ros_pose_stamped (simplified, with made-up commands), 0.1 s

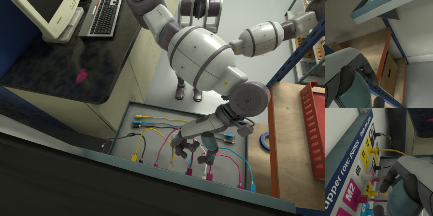R 918 11 1009, 63 2 -78, -21 -96 -19, 17, tips 24 32 133, 25 84 135, 9 55 92. L 455 177 702, 0 0 -100, -88 -48 0, 16, tips 24 -32 133, 25 -84 135, 9 -54 93. Base. Camera 1015 -30 1539, -45 -14 -88, -15 99 -7
right_pose: {position: {x: 0.9176, y: 0.0107, z: 1.0094}, orientation: {x: -0.934, y: 0.131, z: -0.329, w: 0.054}}
right_gripper: {position: 0.0173}
right_thumb: {thumb_x: 0.0240, thumb_y: 0.0316, thumb_z: 0.1333}
right_index: {index_x: 0.0255, index_y: 0.0841, index_z: 0.1348}
right_middle: {middle_x: 0.0086, middle_y: 0.0545, middle_z: 0.0924}
left_pose: {position: {x: 0.4545, y: 0.1765, z: 0.7023}, orientation: {x: 0.861, y: -0.509, z: 0.000, w: 0.001}}
left_gripper: {position: 0.0162}
left_thumb: {thumb_x: 0.0240, thumb_y: -0.0323, thumb_z: 0.1334}
left_index: {index_x: 0.0255, index_y: -0.0836, index_z: 0.1353}
left_middle: {middle_x: 0.0087, middle_y: -0.0542, middle_z: 0.0929}
base: {forward: 0.0000, left: 0.0000, turn_left: 0.000}

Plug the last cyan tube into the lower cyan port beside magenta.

right_pose: {position: {x: 0.8999, y: 0.0151, z: 1.0264}, orientation: {x: -0.935, y: 0.123, z: -0.328, w: 0.057}}
right_gripper: {position: 0.0170}
right_thumb: {thumb_x: 0.0235, thumb_y: 0.0313, thumb_z: 0.1328}
right_index: {index_x: 0.0255, index_y: 0.0840, index_z: 0.1349}
right_middle: {middle_x: 0.0086, middle_y: 0.0546, middle_z: 0.0926}
left_pose: {position: {x: 0.4543, y: 0.1765, z: 0.7025}, orientation: {x: 0.861, y: -0.509, z: 0.000, w: 0.001}}
left_gripper: {position: 0.0166}
left_thumb: {thumb_x: 0.0239, thumb_y: -0.0324, thumb_z: 0.1334}
left_index: {index_x: 0.0251, index_y: -0.0836, index_z: 0.1352}
left_middle: {middle_x: 0.0089, middle_y: -0.0541, middle_z: 0.0935}
base: {forward: 0.0001, left: 0.0000, turn_left: 0.000}
